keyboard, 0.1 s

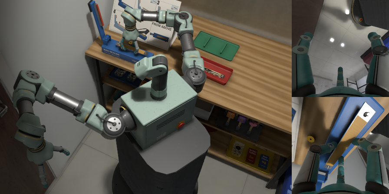R -70 1324 1336, 2 100 -1, -43 0 -90, 49, tips 0 -17 146, 34 22 147, -34 22 146. L -366 1136 518, 0 100 0, 82 0 57, 142, tips 0 82 147, 71 -41 147, -71 -41 147. Camera 2187, 1 80 59, 100 -1 0

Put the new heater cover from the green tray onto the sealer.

R> x2 thumb 0 -5 3 index 1 3 0 middle -1 3 0
